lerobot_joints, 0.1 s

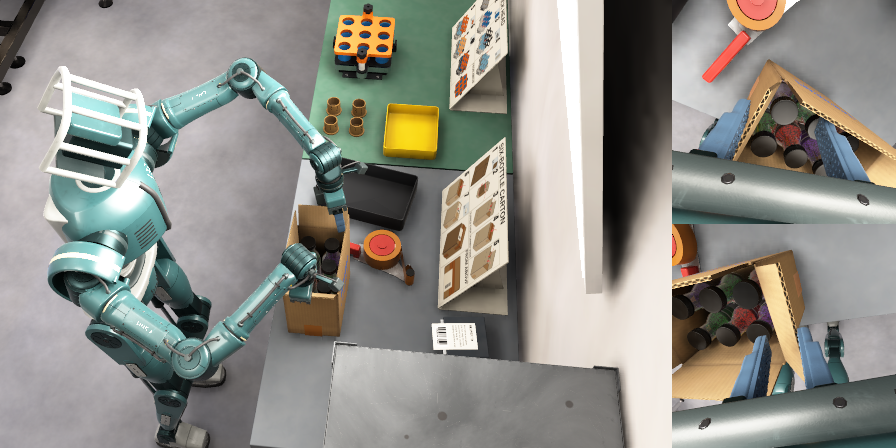R joints 82 31 -65 84 90 -100 54, 519 -121 1143, 0 24 -97, -3 -97 -24, 27. L joints 115 22 -118 76 115 -69 65, 569 108 1133, 14 -10 -98, 30 -94 14, 64. Torso joints 498. Base. Camera 727 -1040 2703, -8 58 -81, 99 12 -2
{"right_j1.pos": 82.1, "right_j2.pos": 31.1, "right_j3.pos": -64.7, "right_j4.pos": 84.3, "right_j5.pos": 89.7, "right_j6.pos": -99.6, "right_j7.pos": 53.9, "right_grip.pos": 25, "left_j1.pos": 114.7, "left_j2.pos": 22.2, "left_j3.pos": -118.5, "left_j4.pos": 76.4, "left_j5.pos": 115.2, "left_j6.pos": -68.8, "left_j7.pos": 64.6, "left_grip.pos": 58, "t1.pos": 497.6, "forward.pos": 0.0, "left.pos": 0.0, "turn_left.pos": 0.0}

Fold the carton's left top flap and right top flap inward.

{"right_j1.pos": 82.2, "right_j2.pos": 28.3, "right_j3.pos": -65.0, "right_j4.pos": 83.0, "right_j5.pos": 89.3, "right_j6.pos": -98.8, "right_j7.pos": 55.2, "right_grip.pos": 24, "left_j1.pos": 113.7, "left_j2.pos": 19.2, "left_j3.pos": -117.5, "left_j4.pos": 74.1, "left_j5.pos": 115.3, "left_j6.pos": -68.9, "left_j7.pos": 65.7, "left_grip.pos": 58, "t1.pos": 497.1, "forward.pos": 0.1, "left.pos": 0.1, "turn_left.pos": 0.0}
